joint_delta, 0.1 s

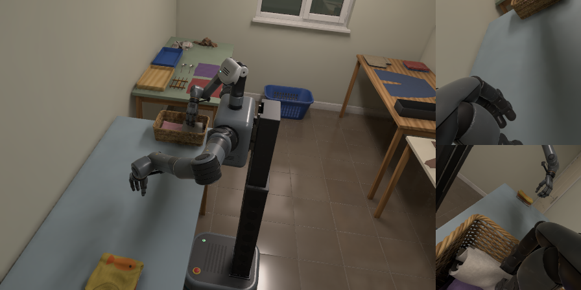R joints 61 103 -122 83 -8 74 30, 327 -471 908, 1 25 -97, 1 97 25, 5, tips 17 31 124, 24 52 125, 6 53 126, -13 48 121. L joints 91 112 -113 141 96 -33 -19, 410 273 983, -5 8 -100, -56 82 9, 28, tips 17 -25 124, 26 -69 124, 6 -69 125, -15 -69 121. Torso joints 711. Base. Camera -18 1423 2098, 7 -82 -57, -98 -15 9

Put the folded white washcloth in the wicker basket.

R499499500493498500498496t504533487i498479490m500487493r501500500 L500500500500500500500499t500500500i500500500m500500500r500500500 B500500500
